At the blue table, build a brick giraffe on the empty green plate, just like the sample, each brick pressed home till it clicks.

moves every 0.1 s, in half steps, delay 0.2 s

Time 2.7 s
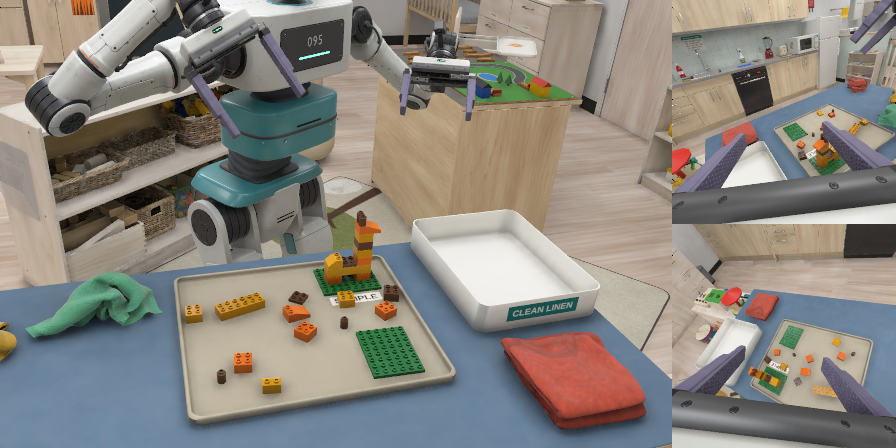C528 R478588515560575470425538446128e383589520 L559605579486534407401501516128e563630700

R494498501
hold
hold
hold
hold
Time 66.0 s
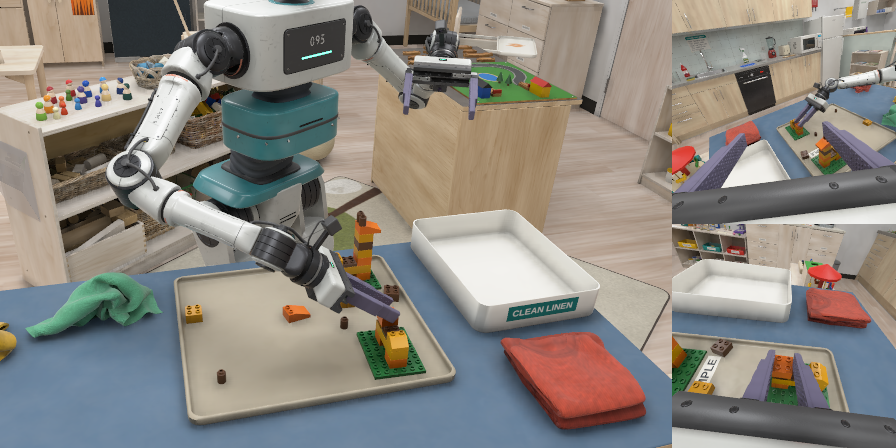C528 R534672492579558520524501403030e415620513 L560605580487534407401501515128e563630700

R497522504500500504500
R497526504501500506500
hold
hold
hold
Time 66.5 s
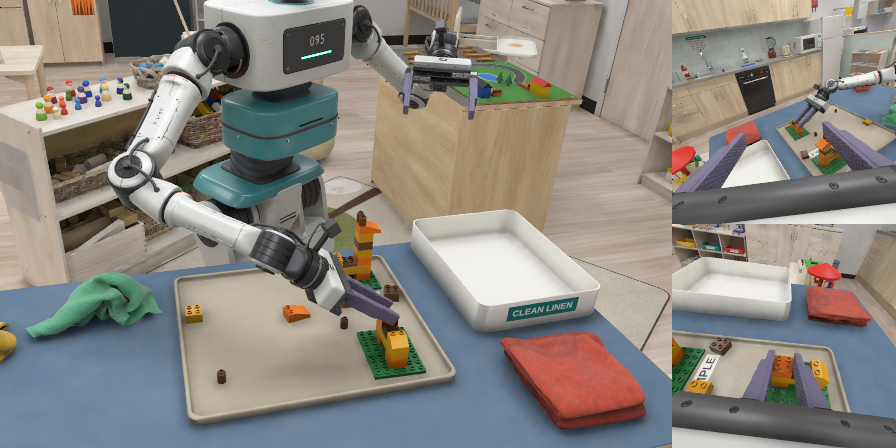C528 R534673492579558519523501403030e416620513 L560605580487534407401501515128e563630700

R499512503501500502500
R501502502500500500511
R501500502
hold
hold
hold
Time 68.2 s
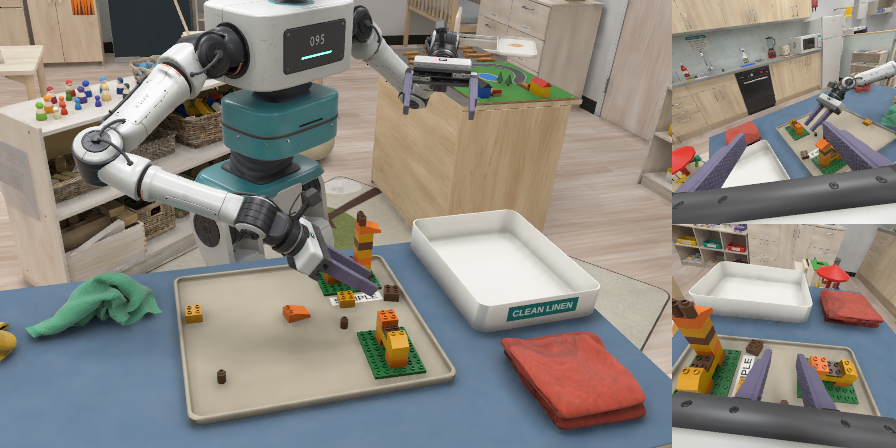C528 R524668508579559517521500402041e399608514 L560605580487534407401501515128e563630700

R482524533
R491526518
R497518508
hold
R500500500
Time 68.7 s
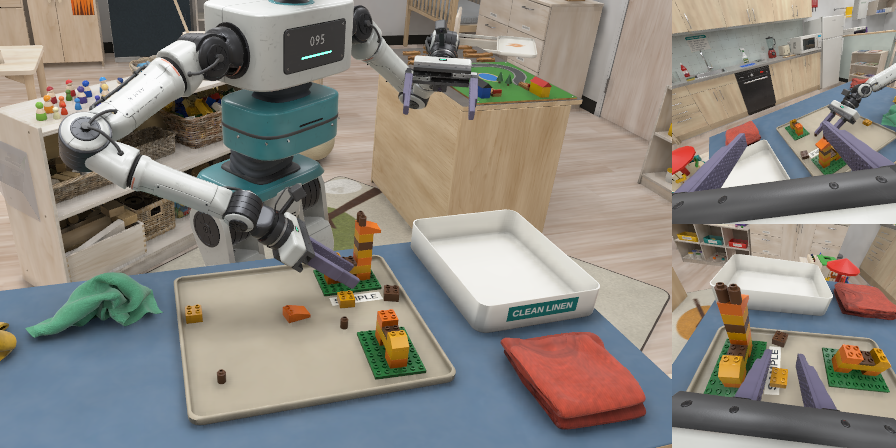C528 R516673521578560516520500402041e394604515 L560605580487534407401501515128e563630700

hold
hold
R499520498
R499540498
R500544500
R500536500
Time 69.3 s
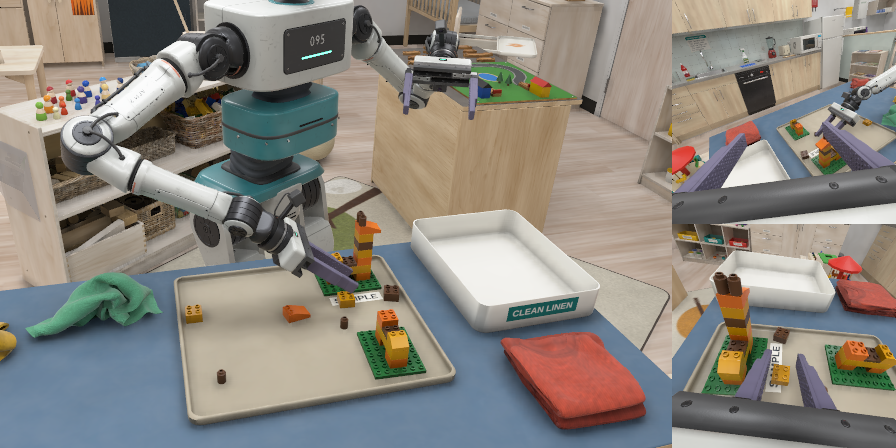C528 R516676522578561516520500402041e395605516 L560605580487534407401501515128e563630700

R498526501
R500516500
R500506500
hold
R499500498500502500460
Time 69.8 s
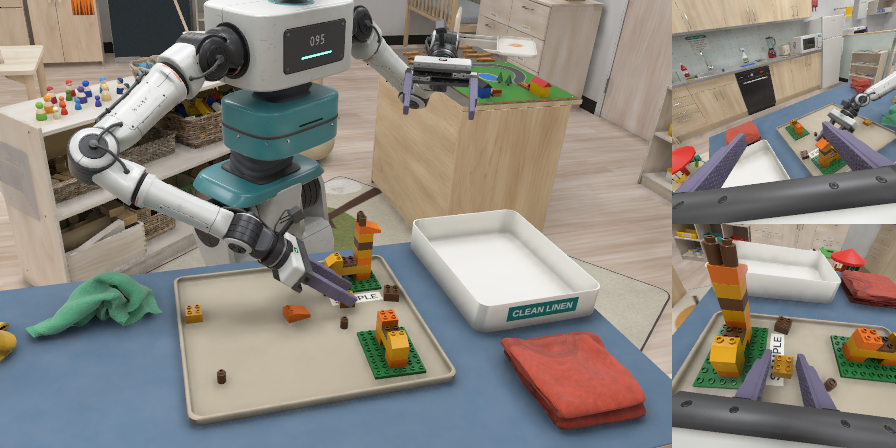C528 R516685522578560516520500402041e396611517 L560605580487534407401501515128e563630700

hold
R500500500500500500500
hold
hold
hold
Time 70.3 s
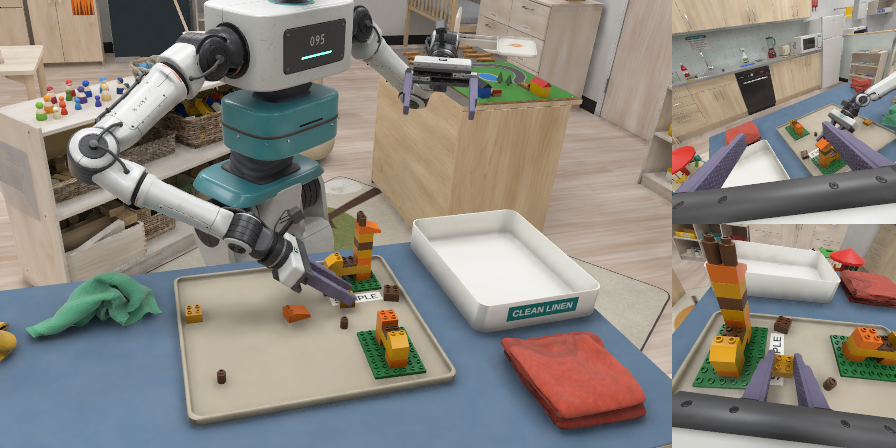C528 R516685522578560516520500402031e396611518 L560605580487534407401501515128e563630700

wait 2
R500480500
R503456496
R511440482
R522434467500498500500
R534436449
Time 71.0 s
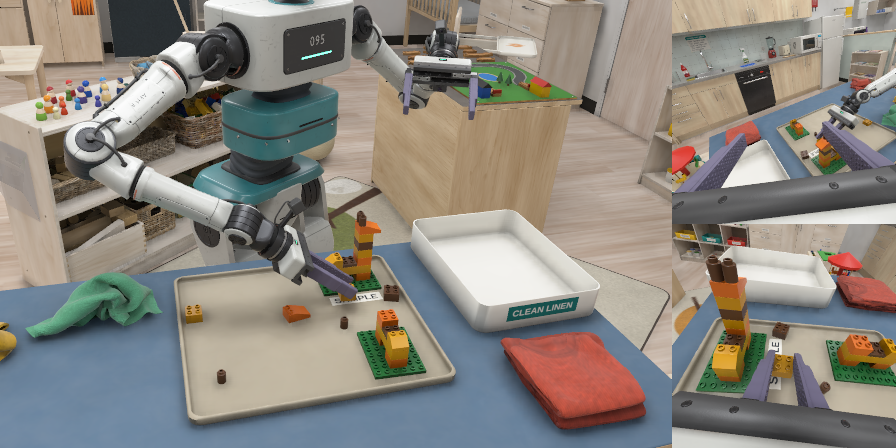C528 R516679521578560516520500402030e395608516 L560605580487534407401501515128e563630700

R542442434500498500500
R547450425500496500500
R548460423
R544472429
R536484441499500498500
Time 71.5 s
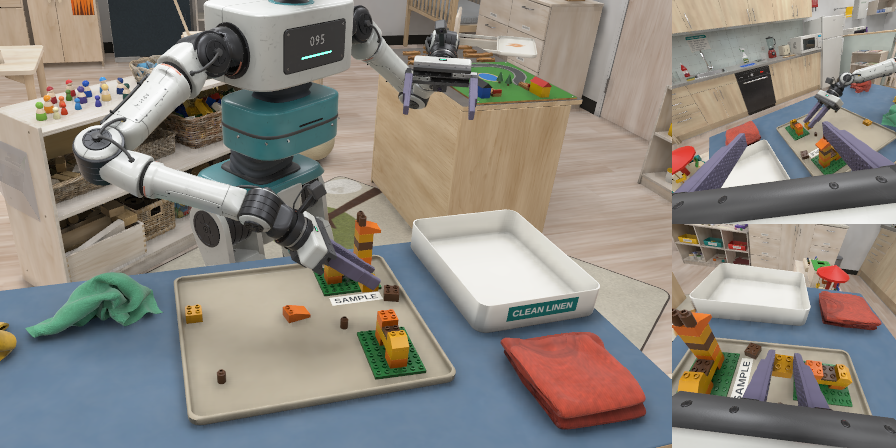C528 R525664506577561518522500402030e402608513 L560605580487534407401501515128e563630700

R526498457
R516508473
R507510488498500501500
hold
hold
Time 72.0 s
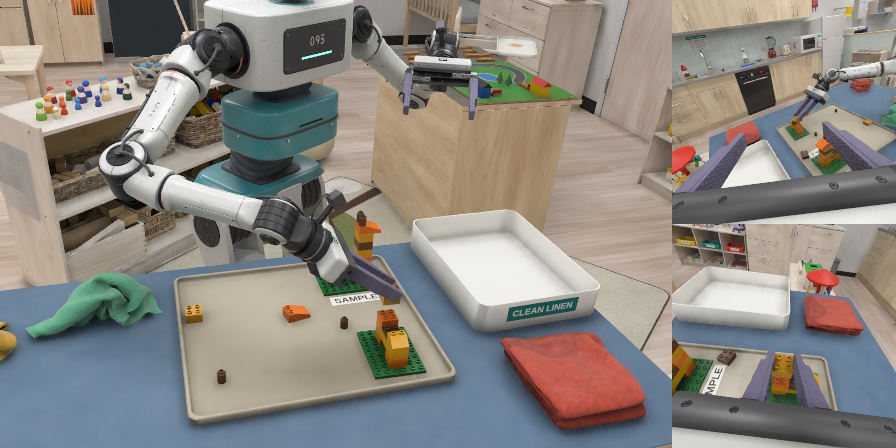C528 R534661492578560519523500403030e413614511 L560605580487534407401501515128e563630700

hold
R497516499
R499530498
R500530500
R501522502
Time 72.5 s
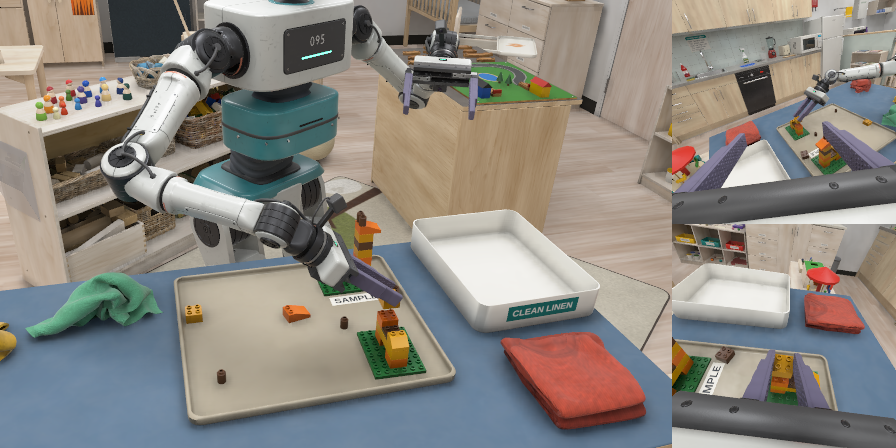C528 R534663492577561518523500403030e414615511 L560605580487534407401501515128e563630700

R500516500
R500512500
R498512501501500502500
R499518503502500504500
R497524504
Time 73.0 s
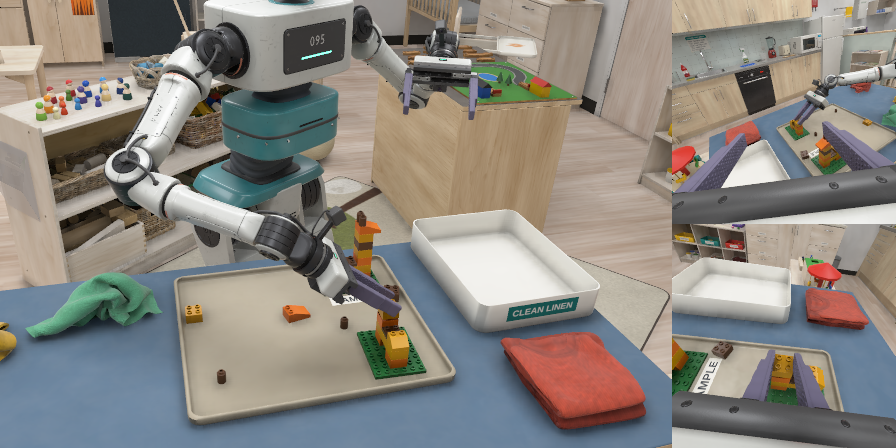C528 R534668492578560518523500403030e415618512 L560605580487534407401501515128e563630700

R497524504500498504500
R495522504
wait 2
R499512503502500504500
R498502501501500502511
R500500500500500500500
